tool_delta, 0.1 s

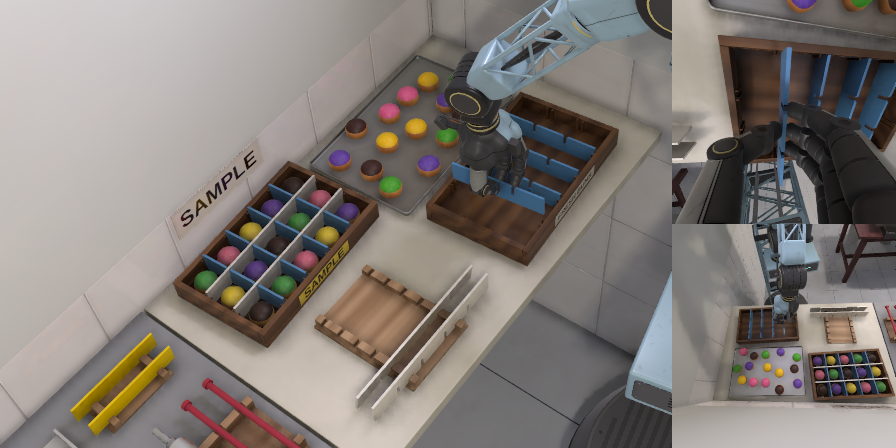R 126 1406 1233, 14 99 10, 58 -16 80, 0, tips 0 -13 176, 30 10 178, 0 10 178, -30 10 178. Base. Camera 1508, -10 77 63, 99 13 0

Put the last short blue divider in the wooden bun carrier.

R499498501t500513494i500492497m500493497r500492497
